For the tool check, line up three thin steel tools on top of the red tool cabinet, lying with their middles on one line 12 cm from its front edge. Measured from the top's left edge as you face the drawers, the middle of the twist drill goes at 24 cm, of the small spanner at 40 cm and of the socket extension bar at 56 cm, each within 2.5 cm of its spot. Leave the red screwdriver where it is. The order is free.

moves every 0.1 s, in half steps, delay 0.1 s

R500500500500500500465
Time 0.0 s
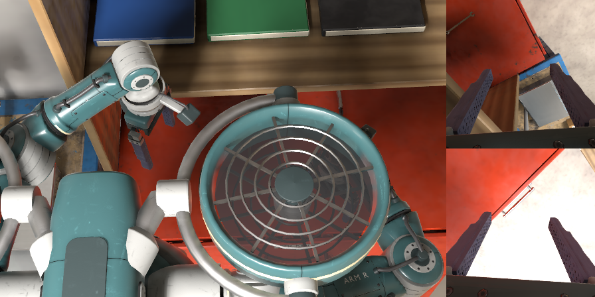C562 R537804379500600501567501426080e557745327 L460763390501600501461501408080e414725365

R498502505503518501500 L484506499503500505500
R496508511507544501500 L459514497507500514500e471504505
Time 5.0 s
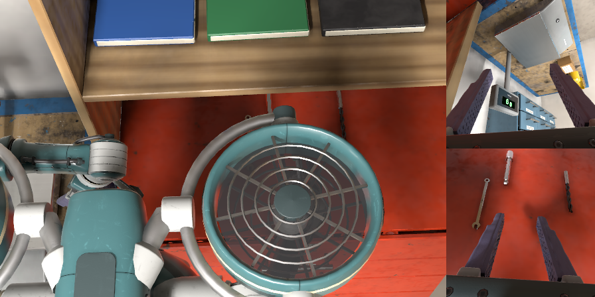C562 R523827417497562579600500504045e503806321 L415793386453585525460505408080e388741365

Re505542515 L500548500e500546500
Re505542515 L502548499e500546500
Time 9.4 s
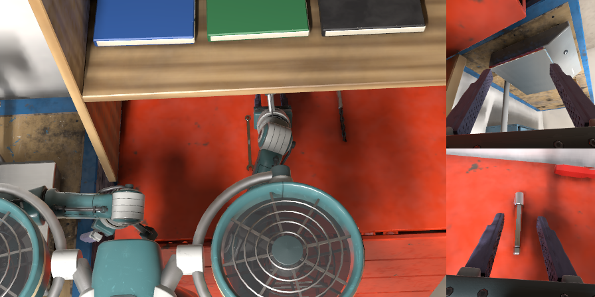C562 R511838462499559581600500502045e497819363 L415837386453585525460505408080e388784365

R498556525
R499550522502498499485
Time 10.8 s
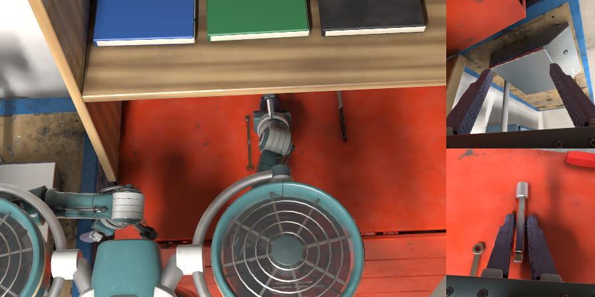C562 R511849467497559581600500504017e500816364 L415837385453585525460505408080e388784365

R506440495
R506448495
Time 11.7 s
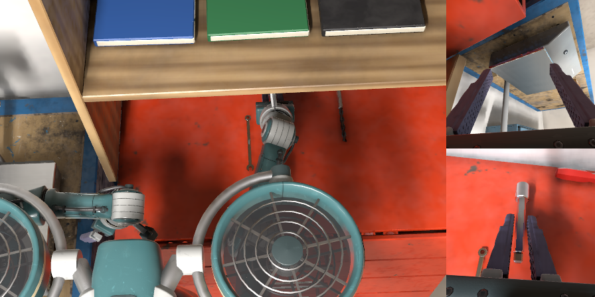C562 R513838464497559581600500504017e499816364 L415837386453585525460505408080e388784365

R564500433
R573502424
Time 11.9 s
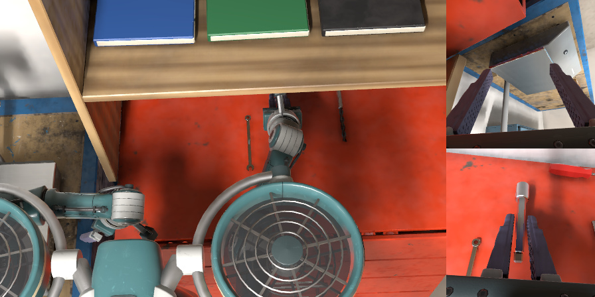C562 R519838458497559581600500504017e500821361 L415837385453585525460505408080e388784365

R580502416
R582500415
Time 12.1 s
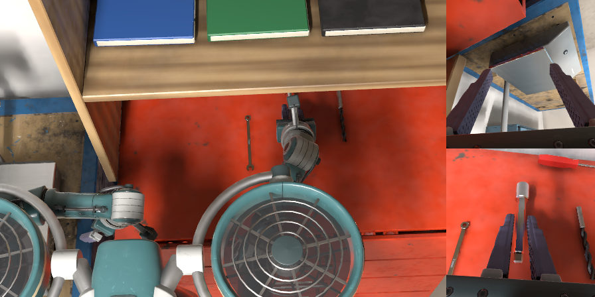C562 R526838450497558581600500504017e502826358 L415837385453585525460505408080e388784365

R584500415e542536467
R582500415
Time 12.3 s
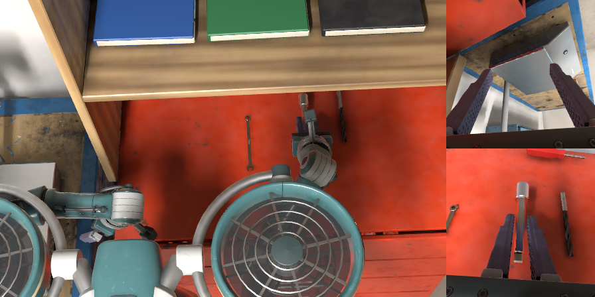C562 R535838442497558581600500504017e506830355 L415837385453585525460505408080e388784365

R582500415
R580500416 L500500500
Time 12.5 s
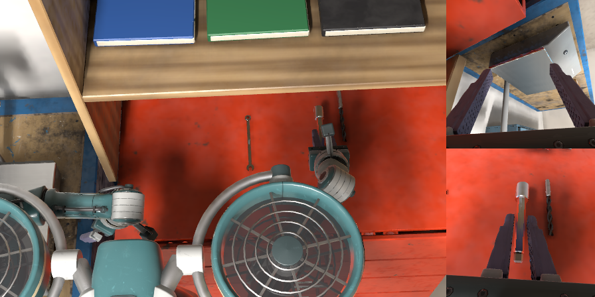C562 R543838433497559581600500504017e510832352 L415837385453585525460505408080e388784365

R584500415
R582504415
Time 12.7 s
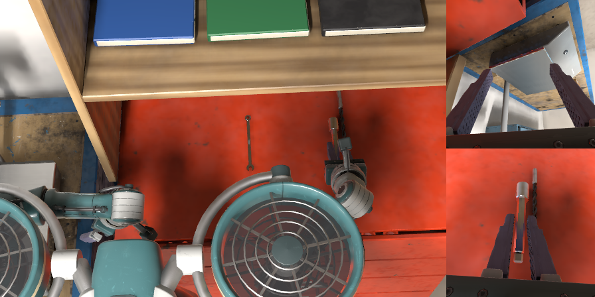C562 R551838425497558581600500504017e515834349 L415837385453585525460505408080e388784365

R573522424
R558540440
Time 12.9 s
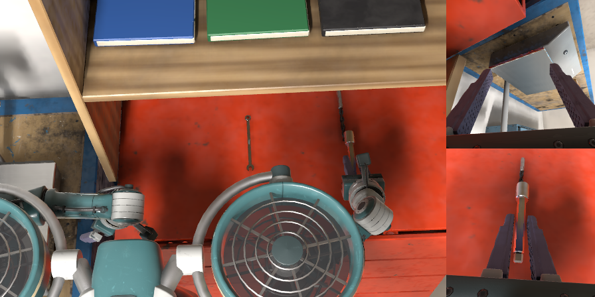C562 R559840417497558581600500504017e519835346 L415837385453585525460505408080e388784365

R539550460
R521548479
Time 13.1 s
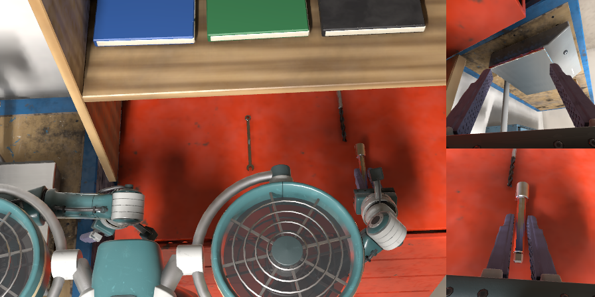C562 R563845413497559581600500504017e521836343 L415837385453585525460505408080e388784365

R507532492
R501518497500500500522
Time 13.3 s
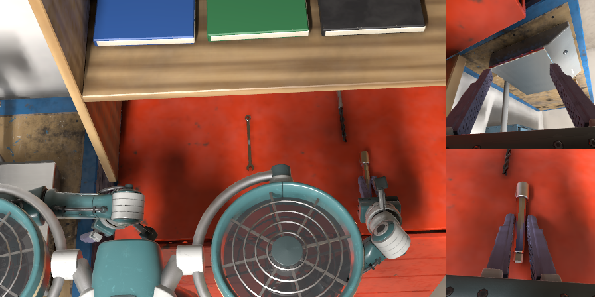C562 R564849412497559581600500504017e521838341 L415837385453585525460505408080e388784365

hold
hold
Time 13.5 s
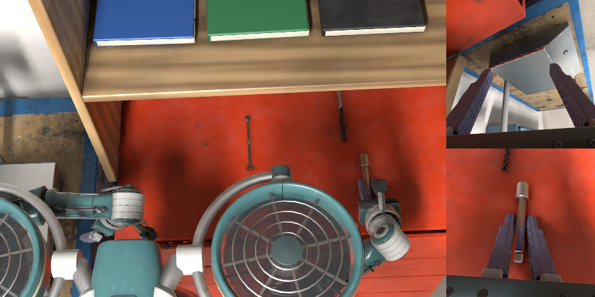C562 R564849412497558581600500504017e520838341 L415837385453585525460505408080e388784365

hold
R500502500
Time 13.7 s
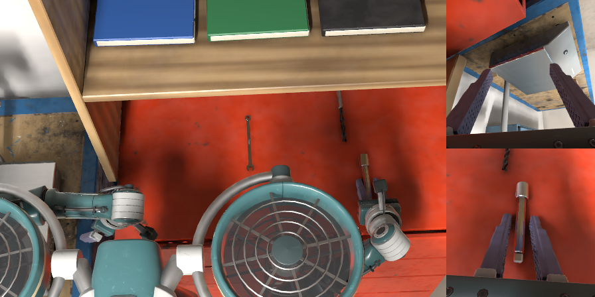C562 R564849412497558581600500504030e520838341 L415837385453585525460505408080e388784365

hold
hold
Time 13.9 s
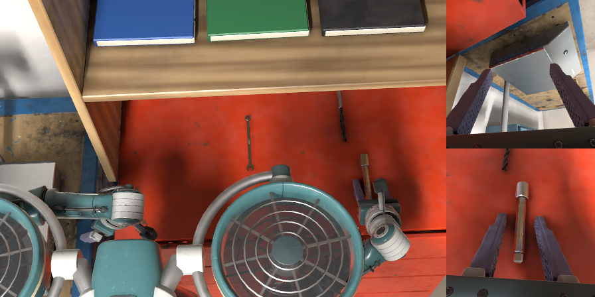C562 R564850412497558581600500504039e520838341 L415837385453585525460505408080e388784365

R500500500
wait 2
R499474503
R496448511500500500497
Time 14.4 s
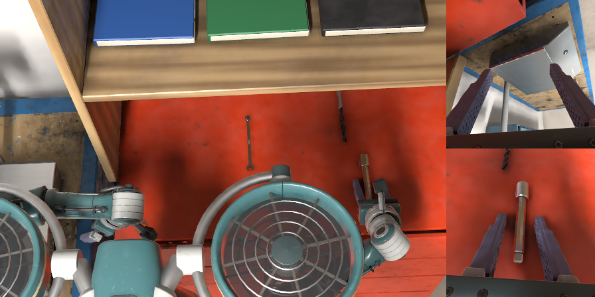C562 R564849412497559581600500504039e521838342 L415837385453585525460505408080e388784365

R490436536497500499500
R482444561496500500500
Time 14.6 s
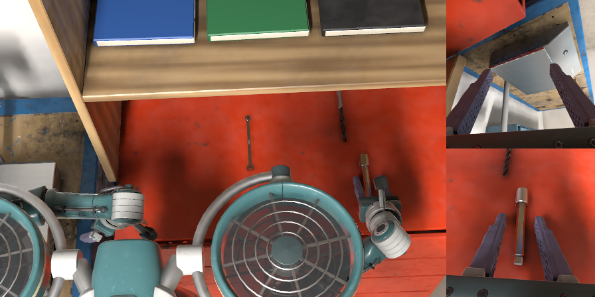C562 R563843413497559581600500504039e522835345 L415837385453585525460505408080e388784365

R474464585491502500500
R472486595491502500500
